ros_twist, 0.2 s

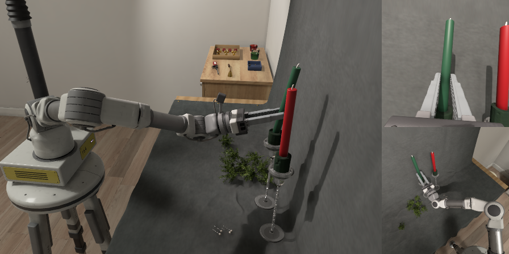R 766 -30 341, 96 -4 28, -4 -100 0, 20. Camera 625 -811 729, -12 86 -50, 99 14 -1

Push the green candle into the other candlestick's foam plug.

twist: {linear: {x: -0.018, y: 0.002, z: -0.012}, angular: {x: -0.02, y: -0.32, z: 0.00}}
gripper: {position: 0.000}
